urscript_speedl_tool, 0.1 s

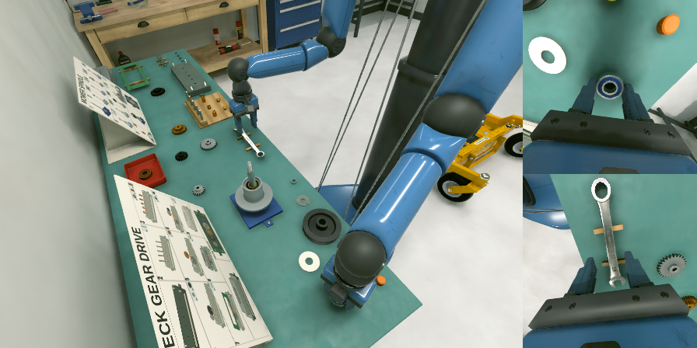R -96 596 772, 0 100 0, -86 0 -50, 50. L 140 642 182, 0 100 0, 74 0 -68, 46. Base. Camera 673, -5 75 66, 100 7 0

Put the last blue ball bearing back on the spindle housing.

speedl(in_tool([0.000, 0.000, 0.000, 0.00, 0.00, 0.00]), a=5) # right
rq_move(119) # right
speedl(in_tool([0.016, -0.111, -0.180, 0.00, -0.01, 0.26]), a=5) # left
rq_move(157) # left
set_base([0.000, 0.000, 0.00])
